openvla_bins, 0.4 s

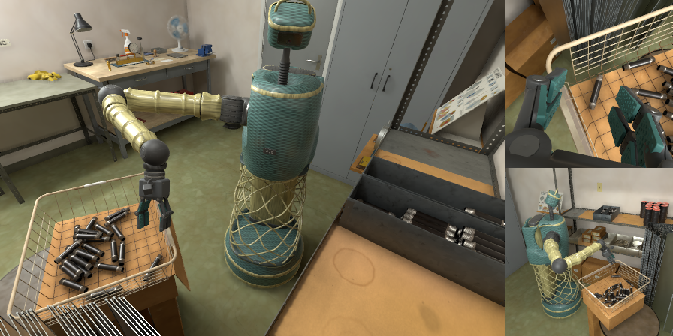R -321 181 813, -4 100 8, -98 -6 18, 66. Base. Camera 1587, 6 -81 -58

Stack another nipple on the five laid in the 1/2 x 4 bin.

116 130 133 129 135 126 150 128 128 128
